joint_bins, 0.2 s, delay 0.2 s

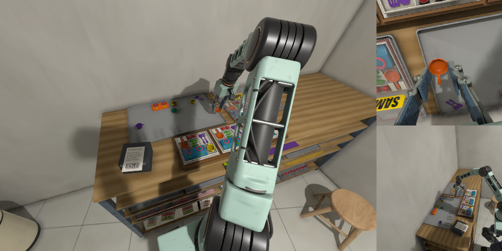R joints 38 37 12 85 0 46 -34, 581 -274 79, 24 1 -97, -8 100 -1, 37. Torso joints 263. Base. Camera -3 108 603, 67 -23 -70, -33 -94 0

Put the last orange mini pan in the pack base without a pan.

153 123 132 137 133 130 98 59 128 128 128 128
